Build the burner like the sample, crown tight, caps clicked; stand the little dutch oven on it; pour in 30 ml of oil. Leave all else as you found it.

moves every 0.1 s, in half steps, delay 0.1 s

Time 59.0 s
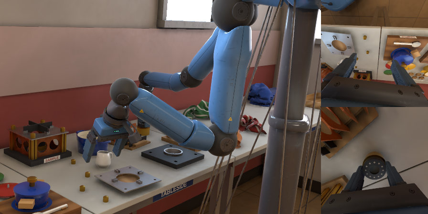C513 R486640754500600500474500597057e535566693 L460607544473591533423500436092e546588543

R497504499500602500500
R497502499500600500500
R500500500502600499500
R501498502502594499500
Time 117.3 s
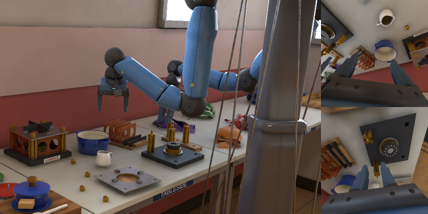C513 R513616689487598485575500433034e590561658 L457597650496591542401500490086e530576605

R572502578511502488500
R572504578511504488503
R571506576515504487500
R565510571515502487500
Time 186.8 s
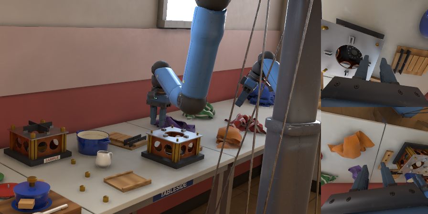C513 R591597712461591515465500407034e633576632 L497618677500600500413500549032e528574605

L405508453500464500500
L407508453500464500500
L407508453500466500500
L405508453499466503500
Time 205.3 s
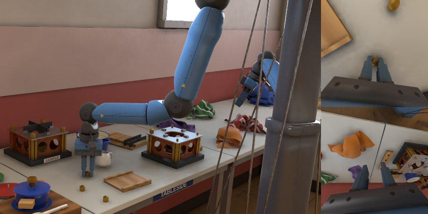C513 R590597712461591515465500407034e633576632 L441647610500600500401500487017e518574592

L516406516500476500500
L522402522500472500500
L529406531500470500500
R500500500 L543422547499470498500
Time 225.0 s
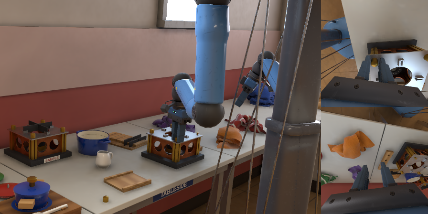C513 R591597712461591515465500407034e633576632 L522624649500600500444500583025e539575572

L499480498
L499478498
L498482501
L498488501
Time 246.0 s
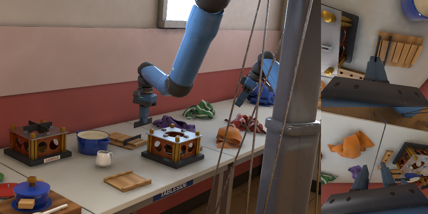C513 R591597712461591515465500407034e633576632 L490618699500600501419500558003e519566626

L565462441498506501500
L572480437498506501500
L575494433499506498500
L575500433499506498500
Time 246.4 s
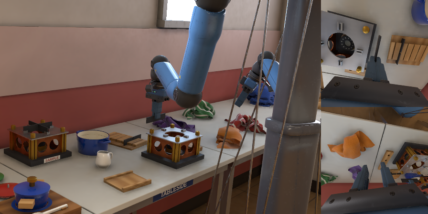C513 R591597712461591515465500407034e633576632 L506614685500600501421499562003e528572612

L573504434499506498500
L567510440500506500500
L549516457
L531520473497502499500
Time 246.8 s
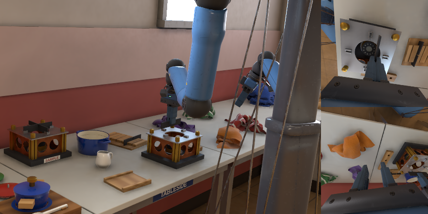C513 R591597712461591515465500407034e633576632 L519616674500600501424499565003e534576598

L515514487
hold
hold
hold
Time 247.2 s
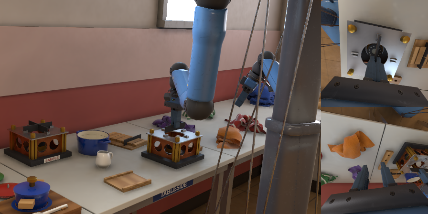C513 R591597712461591515465500407034e633576632 L520617673500600500424500565003e534576596

L500500500
L500504500
L503506501
L503508501
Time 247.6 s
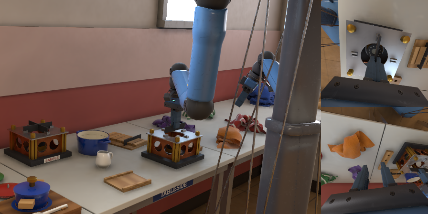C513 R591597712461591515465500407034e633576632 L520619673500600500424500565003e534576596

L500510500
L500510500
L500510500
L500508500
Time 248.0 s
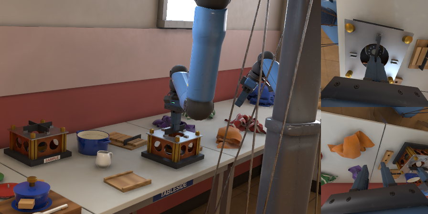C513 R591597712461591515465500407034e633576632 L520621673500600500424500565003e534576596

L500508500
hold
hold
L500502500501500502512
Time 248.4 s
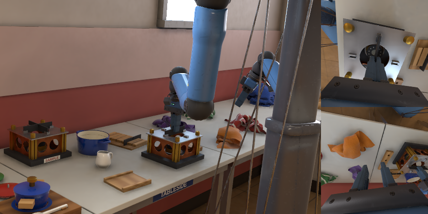C513 R591597712461591515465500407034e633576632 L520622673500600500424500565004e534576596

hold
L499502498500500500500
hold
L500500500
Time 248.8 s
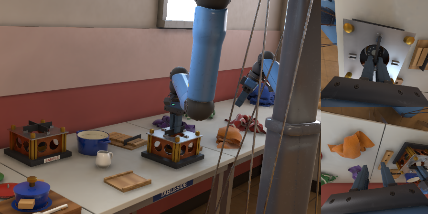C513 R591597712461591515465500407034e633576632 L520622673500600500424500565016e534576595

hold
hold
hold
L500480500
L497462503
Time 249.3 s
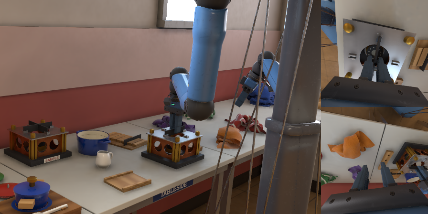C513 R591597712461591515465500407034e633576632 L520620673500600500424500565016e534576596

L476468516500498500500
L452484533500496500500
L433504545500494500500
L422518553500494500500
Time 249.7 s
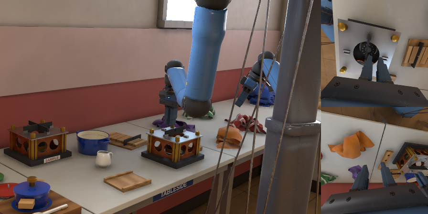C513 R591597712461591515464500407034e633576632 L511617680500600500422500563016e531575604

L421524553500496500500
L421526553500496500500
L421528553501494502500
L421528553501494502500
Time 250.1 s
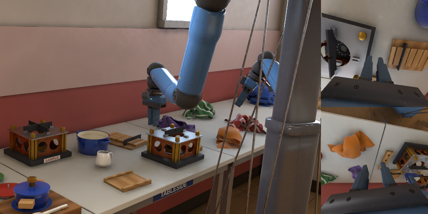C513 R591597712461591515464500407034e633576632 L491623693500600500419500559016e523570618

L421530553501494502500
L422534553501494502503
L435546544501494502500
L449556536503494501500
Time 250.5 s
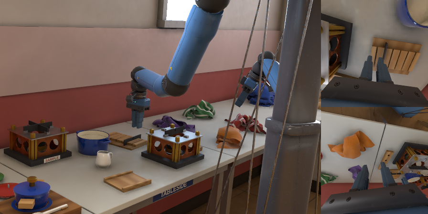C513 R591597712461591515464500407034e633576632 L476631703500600499417500556016e513561632

L469554521
L487544511500498500500
L497526503
L500508500
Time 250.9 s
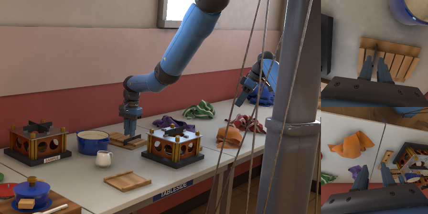C513 R591597712461591515464500407034e633576632 L472640706500600500416501554019e507554640

L502502499503500501500
hold
hold
hold
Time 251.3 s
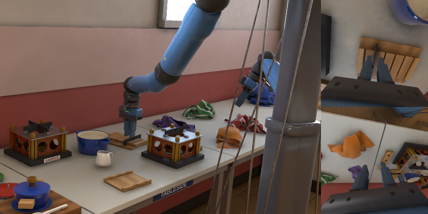C513 R591597712461591515465500407034e633576632 L472641706500600501416500554019e508555639

L500512500
L499522498498498501500
L500524500
L500520500500500500500
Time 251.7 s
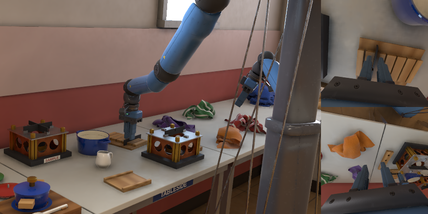C513 R591597712461591515464500407034e633576632 L472645705500600500415500553019e506552642

hold
L498502501
L500500500
L500500500500500500481
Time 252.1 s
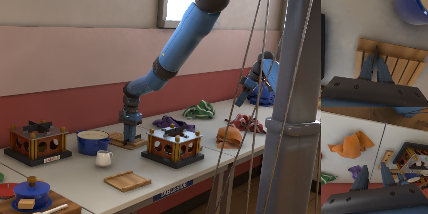C513 R591597712461591515465500407034e633576632 L472646705500600500415500553019e506551643

hold
L500498500
hold
hold
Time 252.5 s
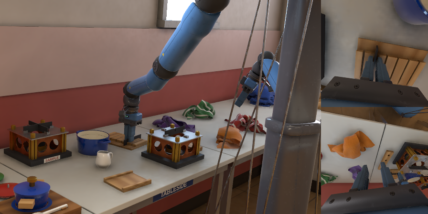C513 R591597712461591515465500407034e633576632 L472646706500600500415500553003e506551643

hold
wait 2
R497500497496500514500 L502480499501500497500
R494500496490500526497 L506456500501500496500
R494500496488500533500 L516434499504502486500
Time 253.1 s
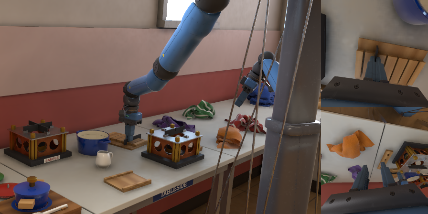C513 R590597711452587512465493407034e633576632 L472642706501600500415501553003e507554640

R494498496488498535500 L527420498504504473500
R494500494488498535500 L533412498506504467500
R492498496488500535497 L542412499506504467500
R492498496486500536500 L554424497505506465500
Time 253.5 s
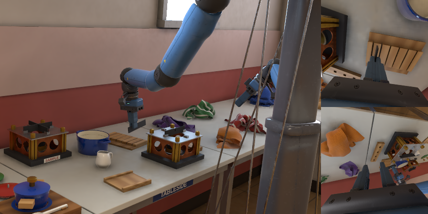C513 R589597711432574504469477408028e632576631 L478625705520598504418514556003e507558634

R494498496486500536500 L565436498505506465500
R497498497488500533500 L577452496507504464500
R497496497488498533497 L589466494507504464500
R496496495488498535500 L597476496505504465500
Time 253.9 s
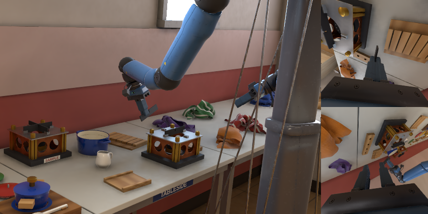C513 R587597710415553498478461411025e631576632 L493613704545589508426532560003e509561631

R497496497488500535500 L603484494505504465500
R497496499486500536500 L607486492507504464500
R497496497486500536496 L607486492507506464500
R499496496488500533500 L607486492507506464500
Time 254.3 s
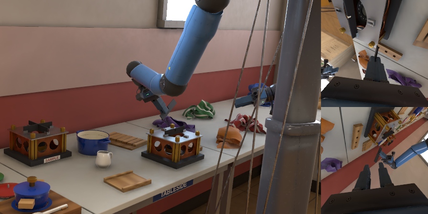C513 R587596709404527493491448415021e631576634 L516609703567574510439546564003e515565626

R499496496488498533500 L607484492507504464500
R499494498488498535500 L605484493507504462500
R499494498488500535497 L605484493507504462500
R502496499489500531500 L604484491505504465500
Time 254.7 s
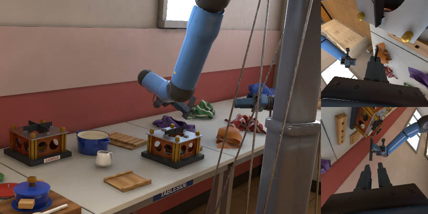C513 R586595709400496491509439421018e632576638 L542605701586550510458558570003e522568622

R502496499490500526500 L603484492505504465500
R501498497495500516500 L601484492508504466500
R499500498 L594486492507502468500
L576488494504502473500
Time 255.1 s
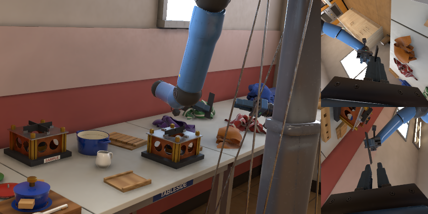C513 R587594709402482492518437424018e632576640 L564602700596526509476562574003e528570618

L553492495502502480500
L527496498501500489500
hold
hold
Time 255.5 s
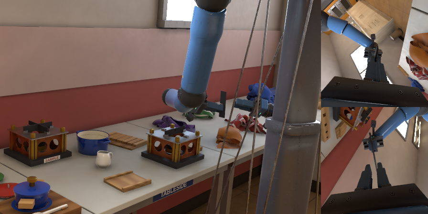C513 R586594709402483492517437424018e632576640 L572601699598517509482564575003e530571618

L500500500
hold
hold
R499500498
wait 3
R478496497498498501500
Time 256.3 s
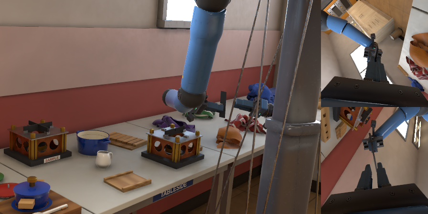C513 R586595708402483492517437424018e632576639 L572601699598518509482564575003e529571618

R459492497
R452490495
R452490495
R456492495
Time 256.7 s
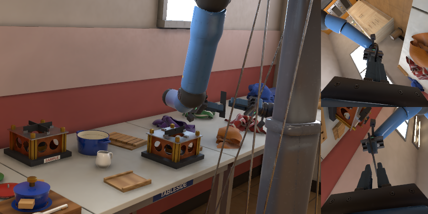C513 R576593707402483491518436425018e631576637 L572601699598518509482564575003e530571618

R463492497
R480494498
R496498499
hold
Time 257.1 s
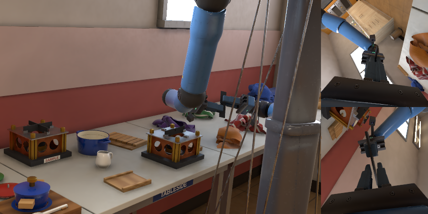C513 R571592707402483491518436425018e631576636 L572601699598518509482564575003e529571618

R500500500500500500482
hold
hold
hold
hold
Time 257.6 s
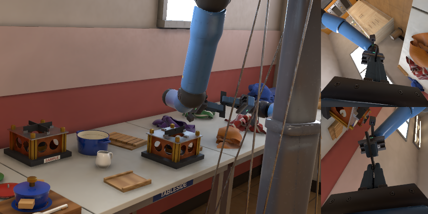C513 R571592707402483491518436425003e631576637 L572601699598518509482564575003e529571618

hold
hold
hold
L500498500502500499514
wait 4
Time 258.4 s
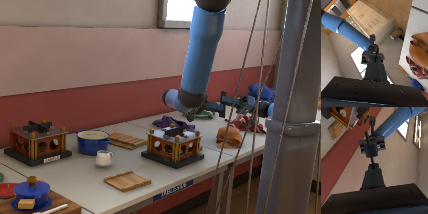C513 R571592707402483491518436425003e631576637 L572601699598517509482563575017e529571618

hold
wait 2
L489498497
L465494497
L453492497
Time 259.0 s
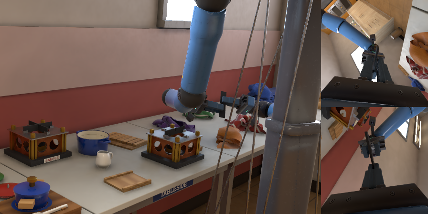C513 R571592707402483491518436425003e631576637 L568600699598517509482563575017e528571618

L453490497
L463494497
hold
L497498499
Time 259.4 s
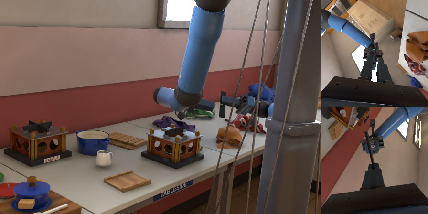C513 R571592707402483491518436425003e631576637 L560599698598517509482563575017e526570619

hold
hold
R490504495499500485500 L477498495497498505500
R480510492500500473500 L453496490497494511500
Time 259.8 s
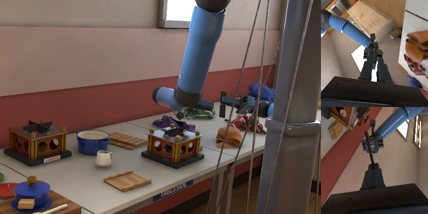C513 R571592707402484491517436425003e632576635 L560599698598518509482563575017e526570618

R477512488502502468500 L446494482497488516500
R477514487501502464500 L446496471495486518500
R477514487501502464500 L445496465495482523500
R479514488501502464500 L440498465496480527500
